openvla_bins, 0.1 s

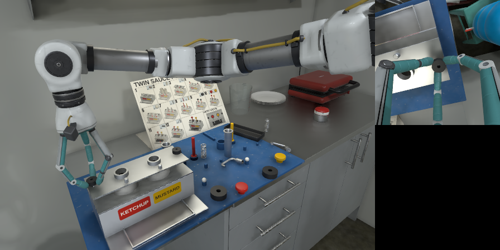R -234 136 599, 5 90 43, -97 -5 22, 20, tips 0 -15 199, 15 9 199, -14 9 199. Base. Camera 525, -6 -90 -43

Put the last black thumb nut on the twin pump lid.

128 129 128 128 128 128 8 128 128 128 128 128 128 128 128 128 128 128 128
